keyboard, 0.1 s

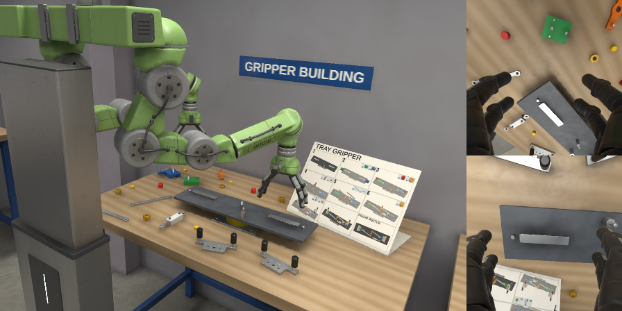R 184 522 1139, 0 100 0, -88 0 47, 126, tips 18 -74 147, 18 74 147, -18 74 147, -18 -74 147. L -168 470 1522, -1 100 -1, 95 1 30, 88, tips 18 55 147, 18 -49 147, -18 -49 147, -18 49 147. Base. Camera 1534, 1 32 95, 100 -4 0

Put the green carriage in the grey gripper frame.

L> d1 f6 w15 q7 x9 thumb 0 -3 0 index 0 2 0 middle 0 2 0 ring 0 -2 0
